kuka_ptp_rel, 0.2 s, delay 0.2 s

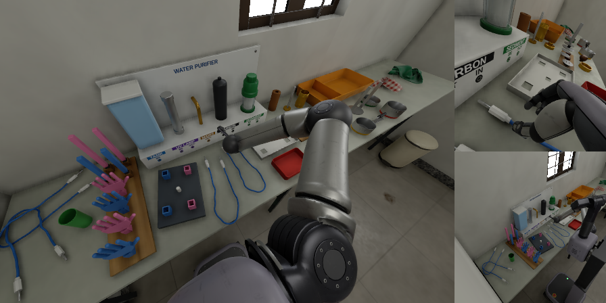R joints 115 54 34 111 49 75 -10, 502 -320 53, 45 -1 -89, -2 -100 0, 14, tips 13 21 105, 13 57 105, 5 37 62, -9 34 55. Torso joints 810. Base. Head -29 53. Camera 116 -38 624, 53 -29 -80, -48 -87 0

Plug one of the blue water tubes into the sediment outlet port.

PTP_REL {A1 -2.70, A2 -2.11, A3 0.55, A4 -3.30, A5 0.10, A6 -1.81, A7 0.63}
GRIP(13.8)
